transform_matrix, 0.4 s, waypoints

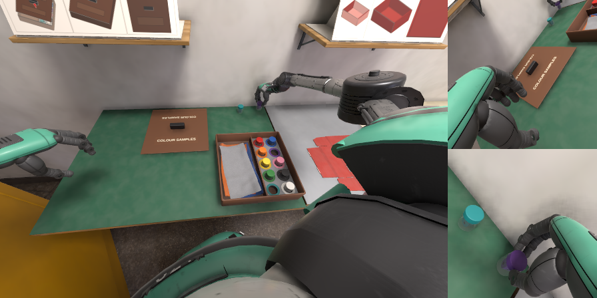R 602 -580 75, 8 -7 -99, 99 -7 8, 25, tips 15 26 124, 23 66 125, 7 65 125, -10 41 57, -22 41 52. L 455 163 227, 13 -20 -97, -54 81 -24, 50, tips 15 -14 124, 21 -79 126, 4 -79 125, -13 -79 122, -28 -82 109. Base. Head -30 48. Camera 108 -39 559, 51 -33 -79, -50 -87 5
right matrix: 0.076 0.994 0.078 0.602 0.995 -0.071 -0.068 -0.580 -0.062 0.083 -0.995 0.075; gripper: 0.025; thumb: 0.015 0.026 0.124; index: 0.023 0.066 0.125; middle: 0.007 0.065 0.125; ring: -0.010 0.041 0.057; little: -0.022 0.041 0.052
left matrix: -0.835 -0.536 0.129 0.455 -0.551 0.810 -0.199 0.163 0.002 -0.237 -0.971 0.227; gripper: 0.050; thumb: 0.015 -0.014 0.124; index: 0.021 -0.079 0.126; middle: 0.004 -0.079 0.125; ring: -0.013 -0.079 0.122; little: -0.028 -0.082 0.109
base: 0.000 0.000 0.000
head: -0.522 0.838

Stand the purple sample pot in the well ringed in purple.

right matrix: 0.077 0.994 0.076 0.575 0.995 -0.071 -0.067 -0.568 -0.061 0.081 -0.995 0.115; gripper: 0.010; thumb: 0.016 0.037 0.121; index: 0.023 0.062 0.124; middle: 0.006 0.059 0.123; ring: -0.010 0.044 0.056; little: -0.021 0.041 0.052
left matrix: -0.841 -0.526 0.127 0.455 -0.542 0.817 -0.197 0.163 0.000 -0.235 -0.972 0.227; index: 0.021 -0.080 0.126; ring: -0.013 -0.080 0.122
base: 0.000 0.000 0.001
head: -0.519 0.838
